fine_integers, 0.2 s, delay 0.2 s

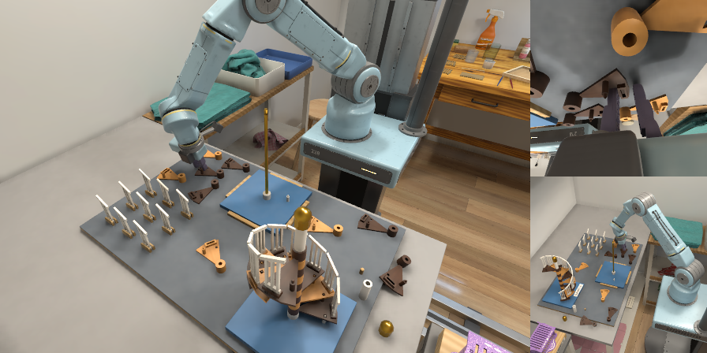R 474 -275 30, -25 -2 -97, 7 -100 0, 18. Base. Camera 939 286 566, -63 -45 -64, -57 82 -1
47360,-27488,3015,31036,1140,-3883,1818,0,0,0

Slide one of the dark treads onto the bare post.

47388,-27464,3001,31035,1143,-3879,0,0,-2,0
